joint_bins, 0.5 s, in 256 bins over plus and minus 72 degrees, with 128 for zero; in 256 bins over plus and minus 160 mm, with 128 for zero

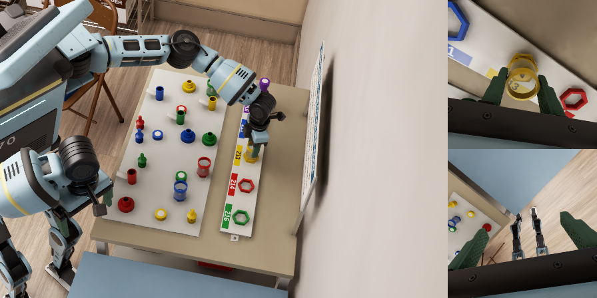R joints 124 15 -76 76 -78 111 -115, 495 -62 426, 0 0 -100, 0 -100 0, 110. L joints 94 68 -100 56 99 -69 41, 456 648 63, 0 0 -100, 82 -57 0, 43. Torso joints 475. Base. Camera 1117 -453 1534, -38 53 -76, 73 68 11

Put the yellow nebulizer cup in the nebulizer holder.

128 128 128 128 128 128 128 255 128 128 128 128 127 128 129 140 128 128 128 128
